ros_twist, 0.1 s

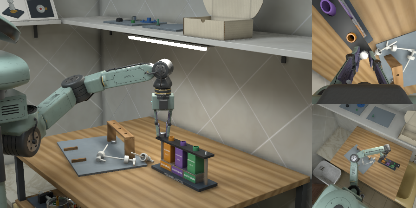R 764 -87 150, 0 0 -100, -83 56 0, 24. Base. Camera -290 -1495 704, 57 78 -24, 81 -59 0

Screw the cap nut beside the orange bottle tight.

twist: {linear: {x: 0.000, y: 0.000, z: 0.000}, angular: {x: 0.00, y: 0.00, z: -2.04}}
gripper: {position: 0.014}
cmd_vel: {linear: {x: 0.000, y: 0.000}, angular: {z: 0.00}}
